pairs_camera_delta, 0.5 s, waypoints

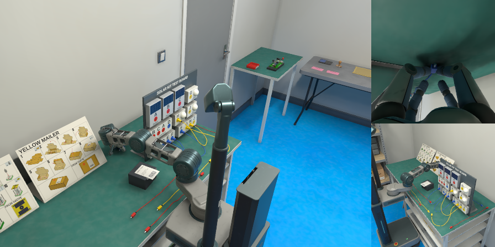R -404 139 1972, 10 38 92, -54 -75 37, 31, tips 0 -20 158, 22 0 158, 0 30 158, -30 0 157. Base. Camera 1214, 4 -84 -53

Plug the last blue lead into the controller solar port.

position x=+0 y=+0 z=+0 grip=-17 thumb thumb_x=+0 thumb_y=+8 thumb_z=-1 index index_x=-9 index_y=+0 index_z=+1 middle middle_x=+0 middle_y=-1 middle_z=+0 ring ring_x=+0 ring_y=+0 ring_z=+0 | base forward=+0 left=+0 turn_left=+0.0
